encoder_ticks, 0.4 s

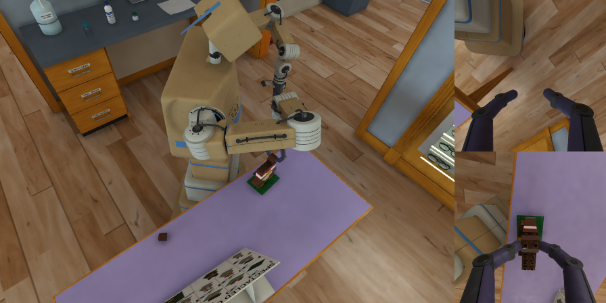R joints 105 0 -109 114 -67 5 -119, 277 -68 882, 0 -1 -100, 80 -60 0, 25, tips 0 -21 145, 0 20 146. L joints 85 59 -108 124 -72 -15 71, 280 344 807, 0 0 -100, -13 99 0, 43, tips 0 31 146, 0 -29 147. Torso joints 490. Base. Camera 162 -796 1861, -7 59 -80, 99 14 2
3244,2043,807,3350,1282,2105,691,25,0,-21,145,0,20,146,3018,2717,825,3459,1226,1873,2851,43,0,31,146,0,-29,147,490,0,0,2048

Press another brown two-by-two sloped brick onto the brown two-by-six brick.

3238,2039,803,3343,1284,2100,688,10,0,7,131,0,-22,122,3018,2717,825,3459,1225,1873,2851,44,0,31,146,0,-30,147,490,0,0,2048
